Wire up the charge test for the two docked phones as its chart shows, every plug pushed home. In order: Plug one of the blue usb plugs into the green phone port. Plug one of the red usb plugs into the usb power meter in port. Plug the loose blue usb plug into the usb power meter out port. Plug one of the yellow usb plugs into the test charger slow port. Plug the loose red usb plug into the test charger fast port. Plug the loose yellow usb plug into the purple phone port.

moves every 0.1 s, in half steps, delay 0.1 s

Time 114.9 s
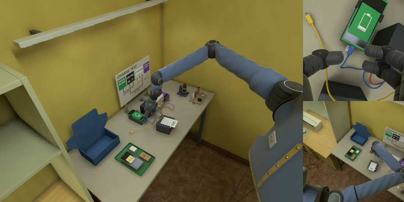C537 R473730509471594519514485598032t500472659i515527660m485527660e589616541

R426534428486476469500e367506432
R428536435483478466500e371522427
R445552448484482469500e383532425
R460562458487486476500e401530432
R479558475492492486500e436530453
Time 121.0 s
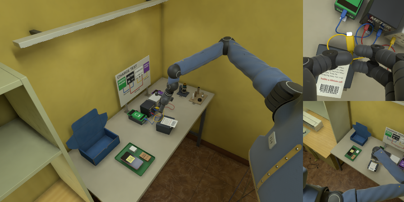C537 R512717516470592524527485595000t500487659i515510660m485507659e627616551

R587504577497522501500
R584508580496522499500
R576514583495522496500
R570518587495522496500
R568520593493522495500
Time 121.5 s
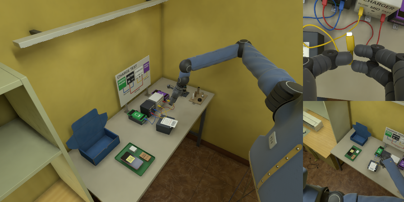C537 R534721540476594525547489588000t500487659i515510660m485507659e654622552

R564524594492520493500
R551528593488520493500
R535532591484518496500
R516540585480516497500
R497548578478514496500
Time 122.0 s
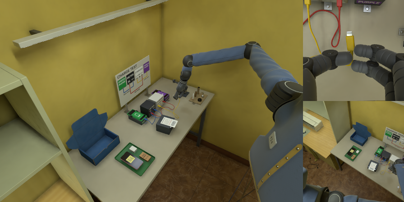C537 R545731565484598514561499579000t500487659i515510660m485507659e664625551

R480554567477512498500
R471556557478510501500
R470546542483506500500e434494506
R474538531487504502500
R480524518493502502500
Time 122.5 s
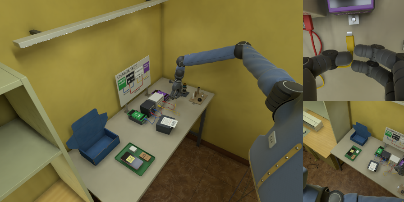C537 R538745580486599495567513573000t500487659i515510660m485507659e648624552

R491516507
R495504502
R501500498500502500500
hold
hold
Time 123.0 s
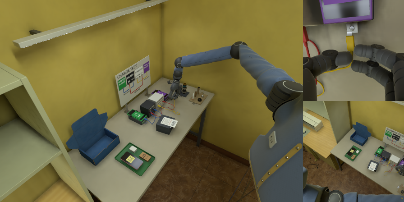C537 R536748581486599494568514572000t500487659i515510660m485507659e645624552

R498494499
R494492500
R493494502499500497500
R492496504
R492496504498500499500
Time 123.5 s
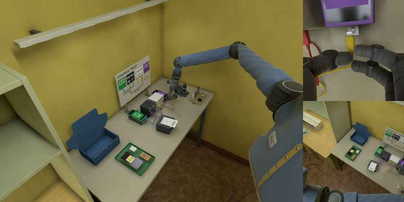C537 R535748582487599493568514572000t500487659i515510660m485507659e642624552

R495494502496500501500
R495492502491498501500e473494499
R495494502489498502500
R496494505488500504500
R496494505485500505500
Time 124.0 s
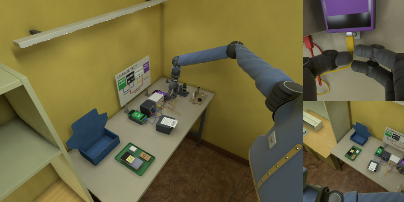C537 R533747583486598484568521571000t500487659i515510660m485507659e638624552

R493494506484500509500
R491496507483500511500
R491496507483500511500
R490496509485502512500i500496499
R489494513490502511500
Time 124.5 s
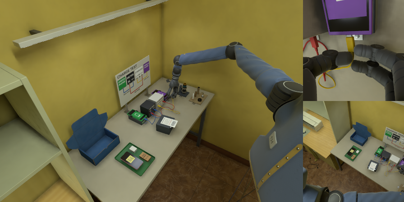C537 R532747584478593469565537566000t500487658i515510661m485507659e637625552

R487492512491500507500
R485494512494500504500t500503498
R483494513497502503500
hold
hold
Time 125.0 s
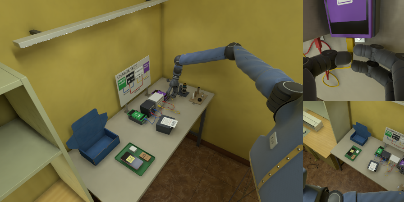C537 R531747585475590464563543564000t500486660i515509661m485507659e635626552

R486494514
R486494516
hold
R483494517
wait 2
R490494511502502501500t500503499i500498499
R494496504t500501500i500501500
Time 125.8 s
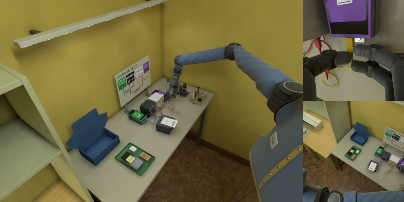C537 R531747585475590464562543565000t500485660i515509661m485507659e635626552

R500496500500502500500t500498500i500502500m500502500
R502496494t500497500i500503500m500503500
R503496492501502496500t500495500i500504500m500505500
R503492492507500494500t500491501i500510500m500510501
R503488492509500493500t500489501i500510500m500511501
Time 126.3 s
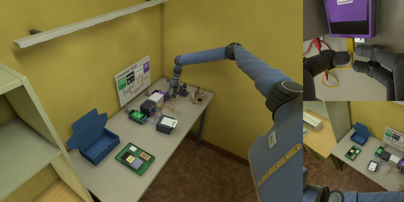C537 R531747584476591466563541566010t500480660i515514661m485512659e636626552

R505482493511500493500t500499499i500504499m500505500
R502468494t500495499i500508499m500510500
R500452494503500499500i500507499
R500430487504502499500
R497412480508502501500t500499500i500502500
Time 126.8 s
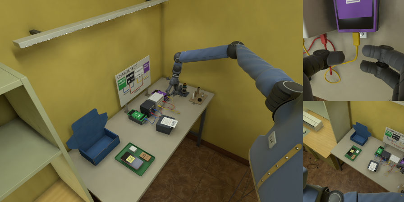C537 R532737583479594473565535568030t500472659i515525660m485525660e642623552

R493406461514500503500t500492501i500509500m500509500
R488412445519498505500t500489506i500517512m500517512
R483426430523500506500t500486511i500515511m500515511
R480442420525500507500t500490510i500509509m500510509
R477454413525498507500i500503503
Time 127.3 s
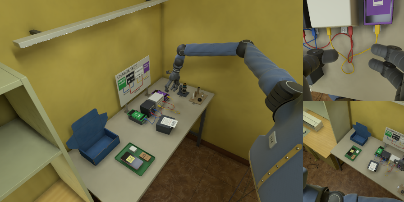C537 R528716568474596492563524574062t500458669i515542671m485542671e656622551

R476462408526498505500t500496503i500501501
R478470409528500506500
R477474406527500508500t500500499
R477472406527498508500
R479470411530498507500
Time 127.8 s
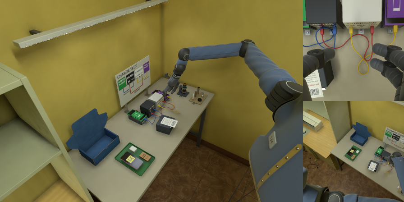C537 R521707544467593518562507578065t500455671i515543672m485543672e653621552

R483466424528500506500
R486460439521500506500e454472498
R492460463514500503500
R496460477
R500476489
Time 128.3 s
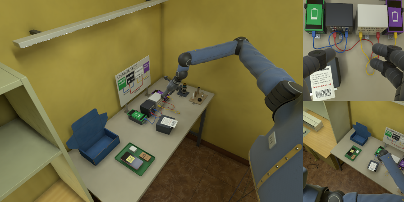C537 R518698532464587533562496578064t500456670i515543672m485543672e643616552

R501494496500500500500
hold
hold
hold
hold
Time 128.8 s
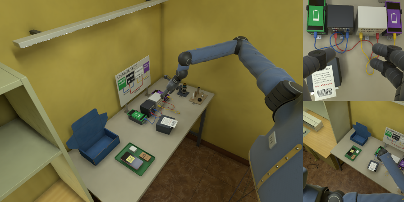C537 R518698531464587533562496578064t500456670i515543672m485543672e643616552

hold
hold
hold
hold
hold
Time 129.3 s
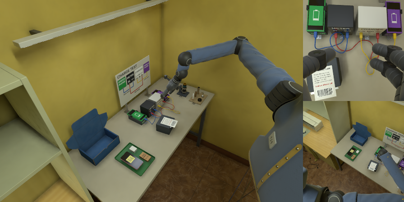C537 R518698531464587533562496578064t500456670i515543672m485543672e643616552

hold
hold
hold
hold
hold
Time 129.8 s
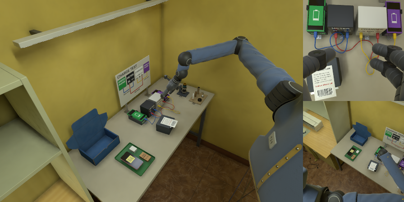C537 R518698531464587533562496578064t500456670i515543672m485543672e643616552

done
